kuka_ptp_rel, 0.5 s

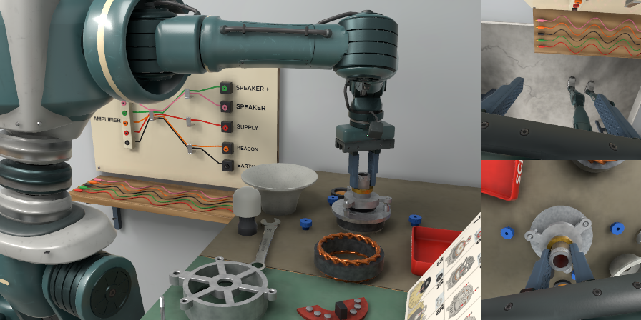R joints 90 71 -108 90 -91 71 156, 446 -442 104, 1 -1 -100, -69 72 -1, 29. L joints 72 -23 59 101 103 115 110, 443 371 251, 0 0 -100, 0 -100 0, 110. Torso joints 499. Base. Camera -543 -737 481, 81 49 -31, 51 -86 -2

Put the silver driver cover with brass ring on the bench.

R: PTP_REL {A1 4.89, A2 -6.01, A3 5.07, A4 -1.20, A5 2.81, A6 9.60, A7 0.94}
R: GRIP(20.9)
L: PTP_REL {A1 0.01, A2 0.02, A3 0.02, A4 -0.17, A5 0.03, A6 -0.04, A7 0.14}
